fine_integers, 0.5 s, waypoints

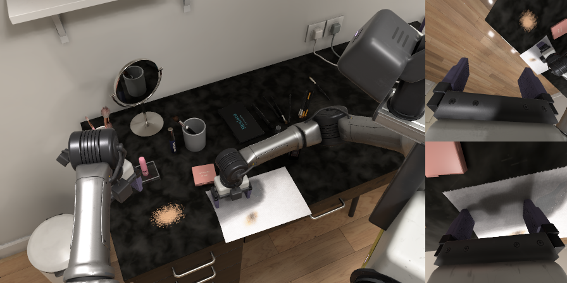R 491 -58 754, -1 0 -100, -56 -83 1, 93. L 560 269 1113, 0 0 -100, 0 -100 0, 94. Base. Camera 143 463 1809, 39 -49 -78, -80 -60 -2
49093,-5791,75353,29987,-9169,-81,9333,55973,26938,111308,31410,18,-3,9400,0,0,0

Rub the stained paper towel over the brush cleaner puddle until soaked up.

49827,-4356,75158,29961,-9018,-165,9378,55972,26994,111326,31412,19,-3,9400,4,6,0
